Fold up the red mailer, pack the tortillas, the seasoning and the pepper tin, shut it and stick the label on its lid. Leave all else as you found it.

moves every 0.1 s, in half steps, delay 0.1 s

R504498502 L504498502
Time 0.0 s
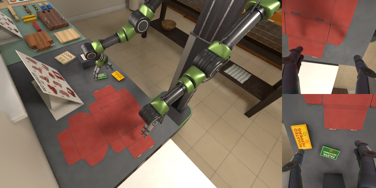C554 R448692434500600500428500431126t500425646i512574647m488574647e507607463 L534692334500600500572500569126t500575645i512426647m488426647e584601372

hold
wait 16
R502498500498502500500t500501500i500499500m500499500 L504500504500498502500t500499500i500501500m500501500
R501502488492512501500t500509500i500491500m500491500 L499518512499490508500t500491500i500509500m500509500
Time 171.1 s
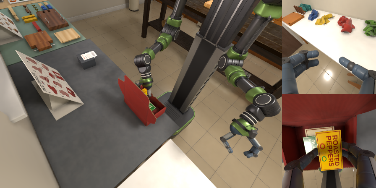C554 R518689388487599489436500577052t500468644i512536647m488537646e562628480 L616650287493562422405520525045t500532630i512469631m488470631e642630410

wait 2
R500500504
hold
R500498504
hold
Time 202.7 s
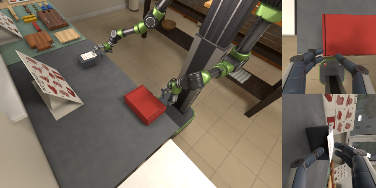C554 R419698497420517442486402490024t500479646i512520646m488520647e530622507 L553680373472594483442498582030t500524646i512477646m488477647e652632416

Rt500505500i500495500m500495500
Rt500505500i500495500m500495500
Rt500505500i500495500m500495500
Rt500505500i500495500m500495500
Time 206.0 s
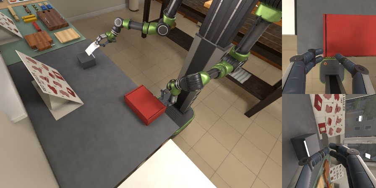C554 R431671490421521442483402489000t500494645i512508647m488507647e555631499 L553681372474595484442498581030t500524646i512477646m488477647e649633414

R567502394 L498508480505498491500
R568502396498494500500 L496508480503498494500
R570500398 L496508482503498494500
R572498400498494500500 L496506482503498494500
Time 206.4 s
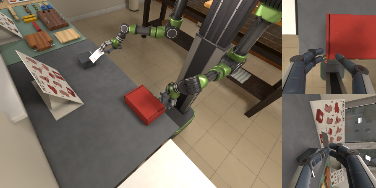C554 R443672471422520441482402490000t500494645i512508647m488507647e569633495 L552683368479597487440498580030t500524646i512477646m488477647e645633411

R574496400500494500500 L494506483503498492500
R574496400500492500500 L490502485505498493500
R574496402 L485500488505498493500
R576496404500494500500 L483496490505496493500
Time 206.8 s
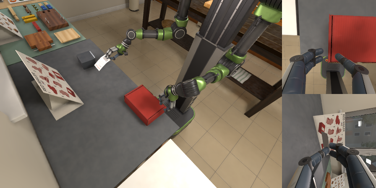C554 R456671452424520438482402489000t500494645i512508647m488507647e580633496 L551684365484598489439499580030t500524646i512477646m488477647e640633408

R579496405500492500500 L483498490503496492500
R581494407500492500500 L483496490503498494500
R583496409500492500500 L483498490503498494500
R585496411 L481496490505498493500
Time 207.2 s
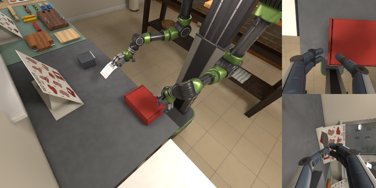C554 R470671435427521436482402488000t500494645i512508647m488507647e587632501 L548684362489599491438500578030t500524646i512477646m488477647e635633404

R589498412502494500500 L483498490505498493500
R590496414 L481498492505498493500
R592498418502496500500 L479500494503498494500
R594500420502496500500 L477500496505498493500
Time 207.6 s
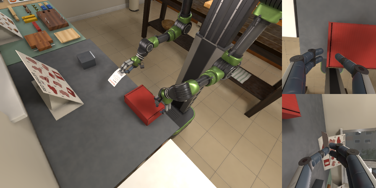C554 R486671418428522434483402486000t500494645i512508647m488507647e588631508 L544684360493600494437500578030t500524646i512477646m488477647e629632400

R596502422 L477500496505498493500
R599504425502498500500 L477500496505498493500
R601508427502500498500 L478500498505496493500
R603510431502500498500 L478502498506498495500
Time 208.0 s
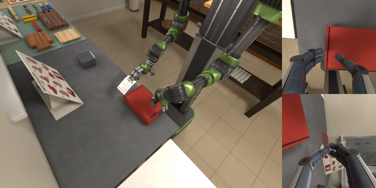C554 R503671404429523433483403485000t500494645i512508647m488507647e583631513 L540684360497600497436500577030t500524646i512477646m488477647e624630397

R604514435502502498500 L478502498506498495500
R606520439504502498500 L477500496506498495500
R601524445504504498500 L478500498505498493500
R571516464 L486500497
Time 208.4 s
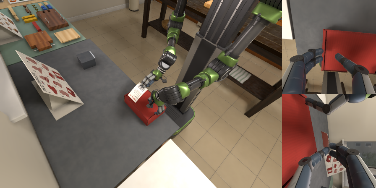C554 R521674392428525435482403483000t500494645i512508647m488507647e575632509 L536685359501600501435500576030t500524646i512477646m488477647e618629393

R535508484 L494500501
hold
hold
hold
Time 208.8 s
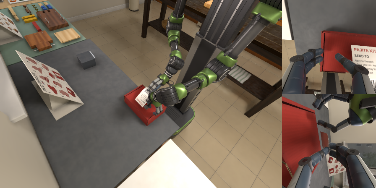C554 R530676387427526436481403483000t500494645i512508647m488507647e573632505 L533685359503600503434500575030t500524646i512477646m488477647e616627392

hold
hold
hold
R500500502 L502498498
